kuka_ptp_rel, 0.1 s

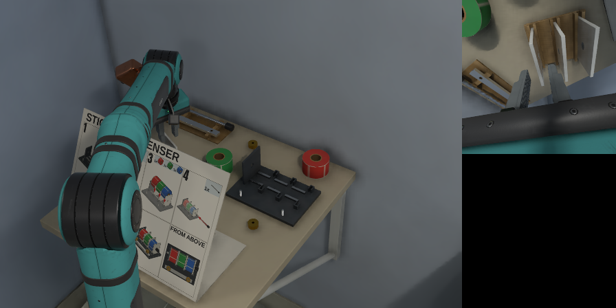R joints -18 5 99 5 70 -38, 693 218 920, 9 11 -99, -81 59 0, 28. Base. Camera -402 -466 1946, 69 32 -65, 38 -92 -5

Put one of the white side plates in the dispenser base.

PTP_REL {A1 0.04, A2 0.15, A3 0.50, A4 0.03, A5 -0.65, A6 -0.10}
